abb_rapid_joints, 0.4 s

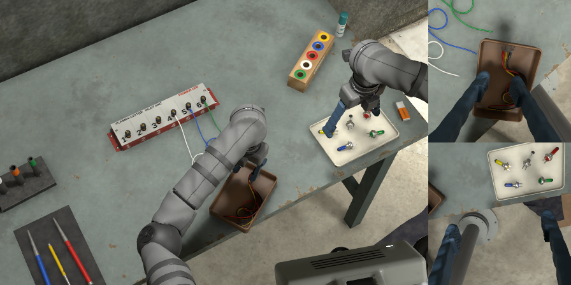R joints 91 68 -81 110 137 -124 86, 470 -370 234, 0 0 -100, 0 -100 0, 124. L joints 65 -2 -67 76 106 -130 59, 522 -104 100, 2 -3 -100, -84 -55 0, 33. Camera -113 305 1624, 43 -21 -88, -45 -89 0
T_ROB_R: MoveAbsJ [91.2,67.7,-80.6,109.9,137.3,-124.0,85.9], vmax, fine, tool0;
T_ROB_R: g_MoveTo 124.0;
T_ROB_L: MoveAbsJ [65.4,-2.3,-66.6,76.4,106.1,-130.3,59.3], vmax, fine, tool0;
T_ROB_L: g_MoveTo 33.0;

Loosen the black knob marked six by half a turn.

T_ROB_L: MoveAbsJ [70.3,12.2,-67.0,92.8,120.7,-135.5,67.1], vmax, fine, tool0;
T_ROB_L: g_MoveTo 76.9;
